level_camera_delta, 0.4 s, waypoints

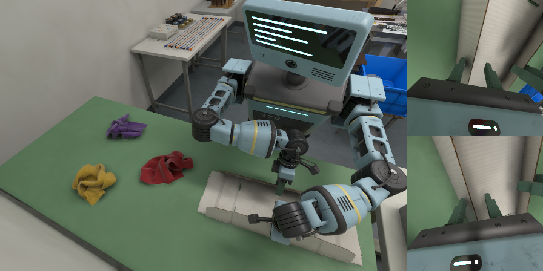R 255 694 354, -10 96 -27, -32 -29 -90, 43. L 210 694 223, 10 96 27, 31 -29 90, 44. Base. Camera 751, -4 73 68, 100 5 0

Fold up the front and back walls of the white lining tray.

R512487534522500492510 L488487466478500507510 B500500500
